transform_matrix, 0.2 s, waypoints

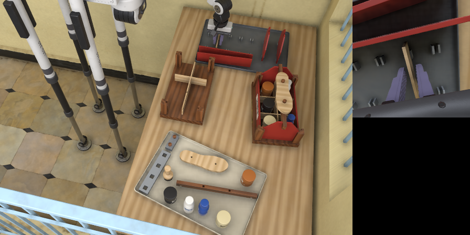R 608 188 38, 0 0 -100, -100 0 0, 19. Base. Camera 678 -1031 1279, -12 51 -85, 97 22 0
matrix: 0.002 -1.000 0.004 0.608 -1.000 -0.002 -0.003 0.188 0.003 -0.004 -1.000 0.038; gripper: 0.019
base: 0.000 0.000 0.000

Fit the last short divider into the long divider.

matrix: 0.002 -1.000 0.006 0.608 -1.000 -0.002 -0.002 0.188 0.002 -0.006 -1.000 0.037
